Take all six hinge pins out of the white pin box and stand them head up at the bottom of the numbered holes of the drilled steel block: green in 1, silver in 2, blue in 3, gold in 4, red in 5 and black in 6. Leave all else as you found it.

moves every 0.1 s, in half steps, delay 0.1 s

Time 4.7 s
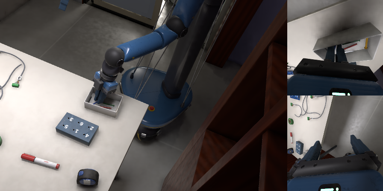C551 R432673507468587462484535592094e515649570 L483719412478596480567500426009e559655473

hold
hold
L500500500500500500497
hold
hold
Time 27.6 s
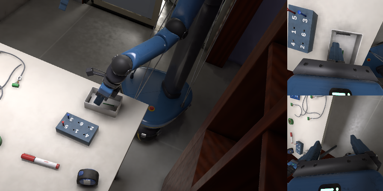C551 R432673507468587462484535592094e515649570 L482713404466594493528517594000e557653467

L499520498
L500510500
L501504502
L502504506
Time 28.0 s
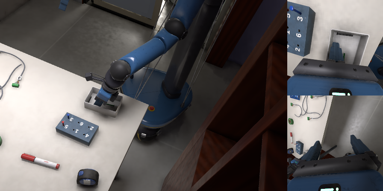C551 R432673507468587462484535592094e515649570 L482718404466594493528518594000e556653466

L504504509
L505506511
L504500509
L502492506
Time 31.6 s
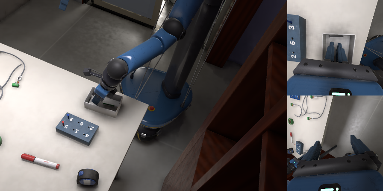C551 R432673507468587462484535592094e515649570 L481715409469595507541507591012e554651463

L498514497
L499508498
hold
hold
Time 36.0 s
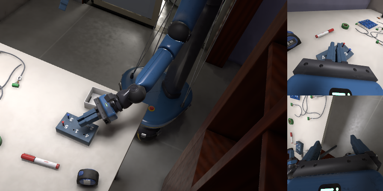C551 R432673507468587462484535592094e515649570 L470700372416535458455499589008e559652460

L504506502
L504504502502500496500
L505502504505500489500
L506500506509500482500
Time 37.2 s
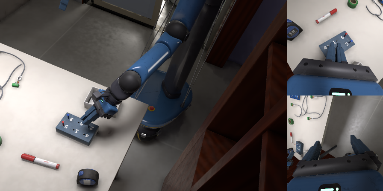C551 R432673507468587462484535592094e515649570 L474701374439573470456499590008e556650457

L508506504512502475500
L505504504507502486500
L501504502504500495500
hold
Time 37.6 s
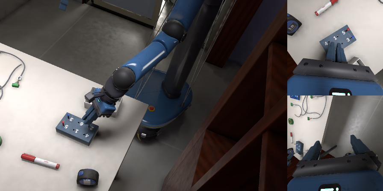C551 R432673507468587462484535592094e515649570 L476701375450584476456499590008e552647453

hold
L500512500
L500520500
L499528503
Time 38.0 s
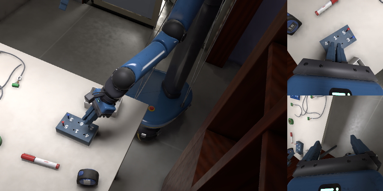C551 R432673507468587462484535592094e515649570 L476701375451584476455499589009e552647453

L498530501502500499505
L500528500
L500522500
L500518500500502500500
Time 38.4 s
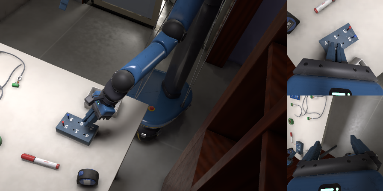C551 R432673507468587462484535592094e515649570 L476705375451584476455499589009e551647453

hold
L498506501
hold
hold
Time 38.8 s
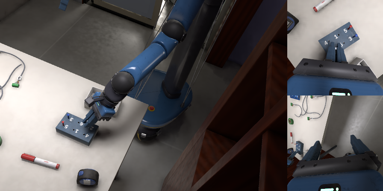C551 R432673507468587462484535592094e515649570 L476706375451584477456499590008e551647453

hold
L500504500500500500510
L500504500500500500504
hold
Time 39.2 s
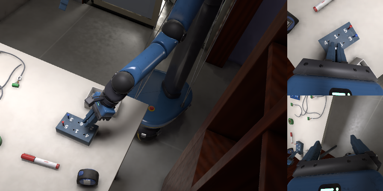C551 R432673507468587462484535592094e515649570 L476706375451584476455499589010e551647453

hold
hold
hold
hold
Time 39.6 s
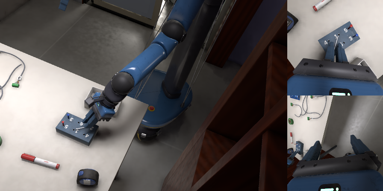C551 R432673507468587462484535592094e515649570 L476707375451584477456499590012e551647453

hold
hold
L504482507494514494500
L510466518486532490500
L516470530474554484500
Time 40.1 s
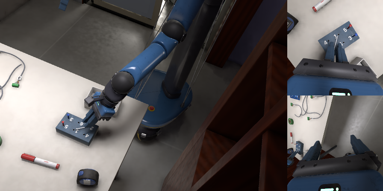C551 R432673507468587462484535592094e515649570 L476705376451584477460501591012e552647453

R501498502 L521484539467574479500
L522492540463586477500
L524496542463590477500
L524500542463590477500
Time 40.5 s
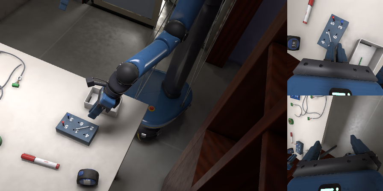C551 R432673507468587462484535592094e515649570 L480701383453586482513527595012e555650458

L521500539462590480500
L521502539463592481500
L523504538466594482500
L522504536467594484500
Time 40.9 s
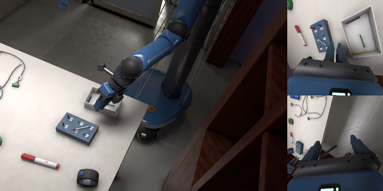C551 R432673507468587462484535592094e515649570 L485701392457589488574543553012e559653463

L519504535468594485500
L518506534467594486500
L517506529468594488500
L517508529471594489500
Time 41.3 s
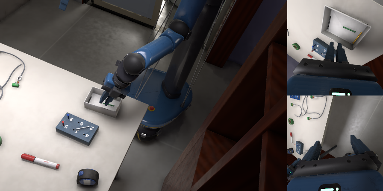C551 R432673507468587462484535592094e515649570 L490702400461592494590537479012e561654467

L515508529472596490500
L514508524473598492500
L512510521474596493500
L510510518475592495500
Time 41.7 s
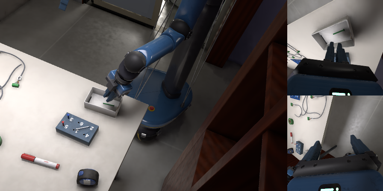C551 R432673507468587462484535592094e515649570 L493704406466594501551519416012e562655469

L509510513479584497500
L504508507484568498500
L502506503487550499500
L501502502493528500500
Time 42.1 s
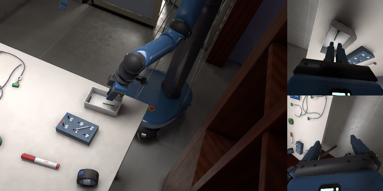C551 R432673507468587462484535592094e515649570 L495706409470595506492503400012e562655469

hold
hold
L500500500
L502504499
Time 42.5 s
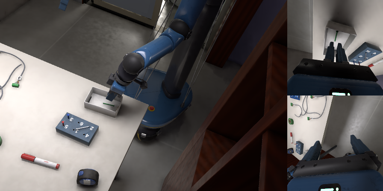C551 R432673507468587462484535592094e515649570 L495706409471595506479500402012e562654468

L509522499
L517542496
L515546497
L509540499
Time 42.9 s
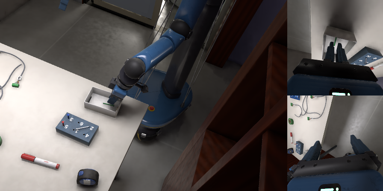C551 R432673507468587462484535592094e515649570 L497713409471595506480500402012e563655469

L503530501
L500520500
L500510500
hold
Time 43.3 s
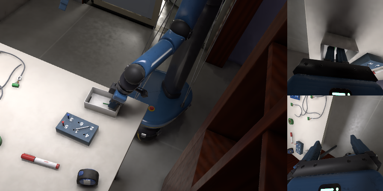C551 R432673507468587462484535592094e515649570 L498719409471595506480500402012e563655469

hold
L500498500499500498497
L500498500499500498497
hold
hold
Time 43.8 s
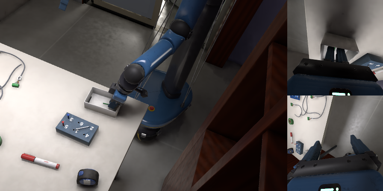C551 R432673507468587462484535592094e515649570 L498719409472596506480500402012e563655469

L501500502501500502497
L501500502501500502497
hold
hold
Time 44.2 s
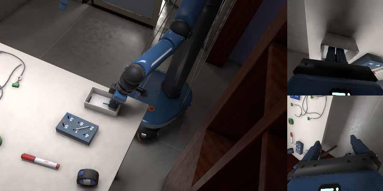C551 R432673507468587462484535592094e515649570 L498719409471595506480500402008e563655469

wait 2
L499476498499500498500
L496450493494504499500
L479440473479522495500
L461440454462542490500
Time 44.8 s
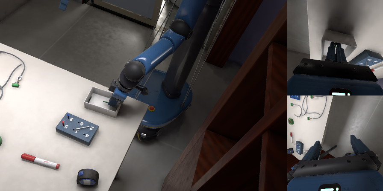C551 R432673507468587462484535592094e515649570 L498714408471596505478498402008e563655469

L448448441451554485500
L445462436446560481500
L444472434447564478500
L445478436447564475500
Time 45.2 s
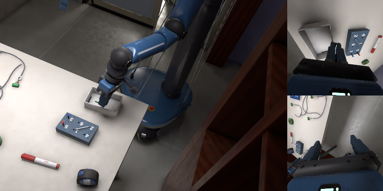C551 R432673507468587462484535592094e515649570 L489703398478596484447475419008e555652465

L447482437449566474500
L449486438449566471500
L450490440450566469500
L449496443450566466500
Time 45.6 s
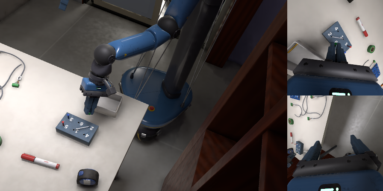C551 R432673507468587462484535592094e515649570 L475699382481587454409467476008e547648461

L453504445453562466500
L460512455459554472500
L475522474472536480500
L488530489482520488500
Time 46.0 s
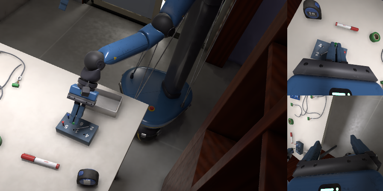C551 R432673507468587462484535592094e515649570 L464699370475572436404493529008e540645458

L496520498492510496500
L500506500
hold
hold
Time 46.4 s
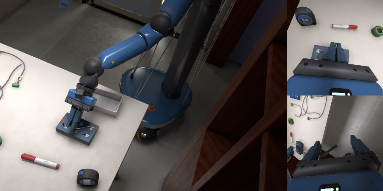C551 R432673507468587462484535592094e515649570 L463703368473569433408501538008e539644457

L503504501
L504510502
L503510505
L501508504
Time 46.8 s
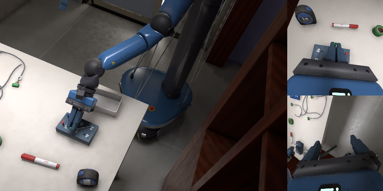C551 R432673507468587462484535592094e515649570 L463705368473569433407500538008e539644457

L502504506503500498500
L504500507509500496500
L506498513515500494500
L508498516520500491500
